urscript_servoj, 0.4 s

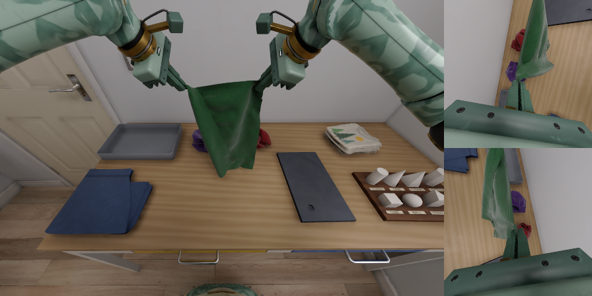R joints 95 35 -61 101 109 -103 -1, 561 -106 416, 48 35 -80, 86 0 52, 2. L joints 112 40 -83 100 113 -85 -9, 560 114 417, 47 -35 -81, -86 3 -51, 2. Torso joints 340. Base. Head 0 46. Camera 146 0 597, 70 0 -72, 0 -100 0
servoj([1.6646, 0.6158, -1.0682, 1.7647, 1.8977, -1.7917, -0.0161]) # right
rq_move(250) # right
servoj([1.9504, 0.7003, -1.4474, 1.7537, 1.9798, -1.4882, -0.1651]) # left
rq_move(249) # left
set_torso([0.340])
set_base([0.000, 0.000, 0.0000])
set_head([-0.0013, 0.7998])

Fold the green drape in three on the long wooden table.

servoj([1.6773, 0.6091, -1.0743, 1.7570, 1.8980, -1.8043, -0.0133]) # right
rq_move(255) # right
servoj([1.9477, 0.7004, -1.4533, 1.7594, 1.9602, -1.4796, -0.1334]) # left
rq_move(254) # left
set_base([0.000, 0.000, -0.0001])
